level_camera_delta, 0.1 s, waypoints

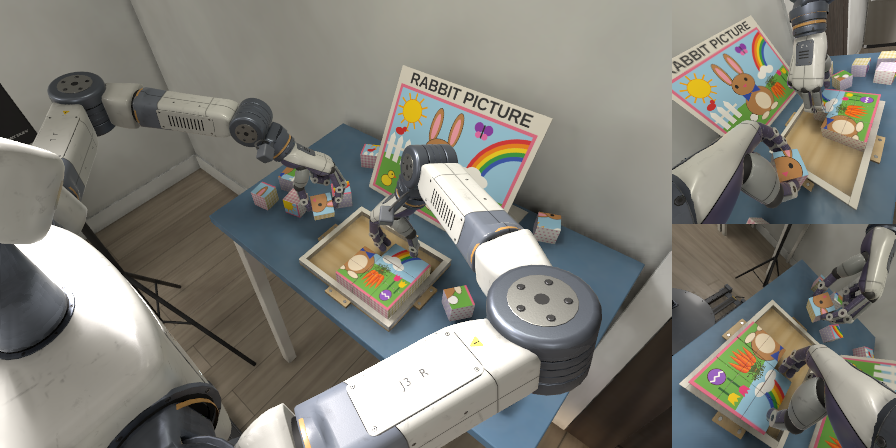R 60 656 531, 23 96 -18, -74 29 61, 54, tips 15 12 124, 23 82 126, 6 82 125, -10 40 66, -22 39 60. L -91 629 645, 5 97 -24, -98 0 -19, 40, tips 15 -18 124, 23 -73 125, 6 -73 125, -10 -43 56, -22 -41 51. Base. Camera 1588, -7 73 68, 100 10 0

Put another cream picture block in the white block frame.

R529500472504473508501t500499500i501500500m500500500r500501500l500500500 L553501484475470491485t501480496i499509498m500510497r500500500l501502502 B500499500
